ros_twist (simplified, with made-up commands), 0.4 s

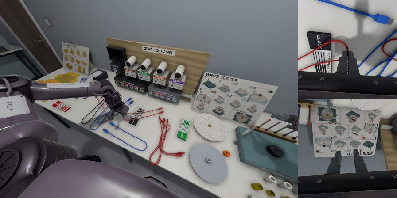R 553 -361 316, 76 20 -62, -26 97 0, 26. L 438 370 60, 21 2 -98, -9 100 0, 2. Base. Head 24 46. Camera 128 32 658, 63 28 -72, 41 -91 0

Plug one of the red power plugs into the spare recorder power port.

right_twist: {linear: {x: 0.000, y: 0.000, z: 0.000}, angular: {x: 0.00, y: 0.00, z: 0.00}}
right_gripper: {position: 0.026}
left_twist: {linear: {x: -0.064, y: 0.000, z: -0.098}, angular: {x: -0.01, y: -0.01, z: 0.15}}
left_gripper: {position: 0.021}
cmd_vel: {linear: {x: 0.000, y: 0.000}, angular: {z: 0.000}}
head: {pan: 0.00, tilt: 0.00}
